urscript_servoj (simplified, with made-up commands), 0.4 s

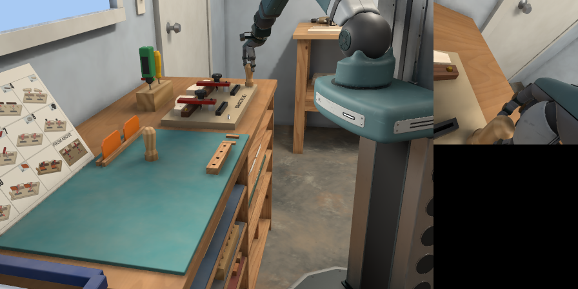R joints 89 53 74 13 0, 94 -726 904, 0 -4 -100, 1 -100 4, 14, tips 8 28 124, 21 69 126, 6 44 70. Torso joints 635. Base. Camera 671 857 1284, -24 -89 -39, -96 27 -3
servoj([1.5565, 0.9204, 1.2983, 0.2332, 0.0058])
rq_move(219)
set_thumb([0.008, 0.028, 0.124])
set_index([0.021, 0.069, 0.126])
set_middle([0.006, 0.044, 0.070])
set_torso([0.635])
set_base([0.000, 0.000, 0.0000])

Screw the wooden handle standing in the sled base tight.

servoj([1.5570, 0.9185, 1.3004, 0.2339, 0.0060])
rq_move(209)
set_thumb([0.015, 0.023, 0.123])
set_index([0.015, 0.072, 0.125])
set_middle([0.006, 0.044, 0.069])
